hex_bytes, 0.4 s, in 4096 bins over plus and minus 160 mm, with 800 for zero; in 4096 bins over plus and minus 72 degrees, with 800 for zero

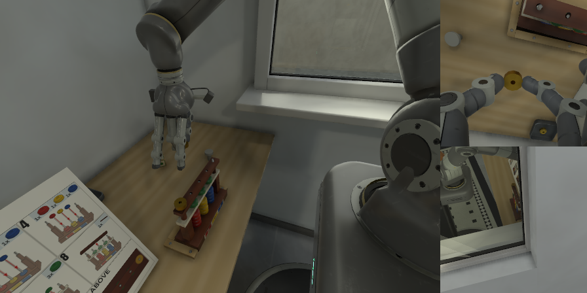R -125 320 476, -1 100 0, -21 0 -98, 23, tips 0 -25 176, 30 94 176, 0 21 178, -30 108 170. Base. Camera 511, -3 59 81, 100 5 0

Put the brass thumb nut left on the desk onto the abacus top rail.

B079977FA8017FF5AEF25800800800800800800800800800800800800800800800
